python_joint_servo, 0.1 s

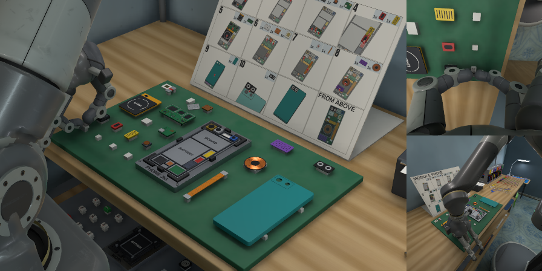R joints -20 48 42 101 -58 55 -117, 402 437 26, 0 0 -100, -100 -9 0, 3, tips 0 -15 158, 30 122 160, 0 11 160, -30 122 160. Torso joints 777. Base. Camera -72 -533 692, 52 65 -55, 77 -63 -2
arm.servo_j([-0.357, 0.846, 0.733, 1.771, -1.005, 0.968, -2.034])
arm.gripper.move(0.003)
arm.move_thumb(0.000, -0.015, 0.158)
arm.move_index(0.030, 0.122, 0.160)
arm.move_middle(0.000, 0.011, 0.160)
arm.move_ring(-0.030, 0.122, 0.160)
torso.move(0.777)
base.move(0.000, 0.000, 0.000)

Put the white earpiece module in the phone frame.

arm.gripper.move(0.000)
arm.move_thumb(0.000, -0.013, 0.157)
arm.move_index(0.030, 0.119, 0.161)
arm.move_middle(0.000, 0.009, 0.159)
arm.move_ring(-0.030, 0.119, 0.161)
